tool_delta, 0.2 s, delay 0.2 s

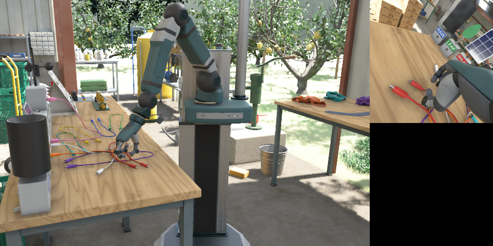R -215 449 1177, 0 100 0, -72 0 -70, 11, tips 17 28 106, 18 65 107, 6 44 75. Base. Camera 482, 0 25 97, 100 -1 0

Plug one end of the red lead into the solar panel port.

R519498529501500496500t500500500i500501500m500500500
